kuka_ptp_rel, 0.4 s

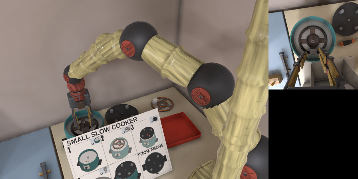R joints -23 40 24 66 0 50 -148, 686 280 165, 0 0 -100, -15 -99 0, 50. Torso joints 273. Base. Camera -181 456 976, 71 -37 -59, -48 -87 -4

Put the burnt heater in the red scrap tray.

PTP_REL {A1 -0.02, A2 0.97, A3 0.32, A4 -0.39, A5 -0.03, A6 -0.85, A7 0.28}
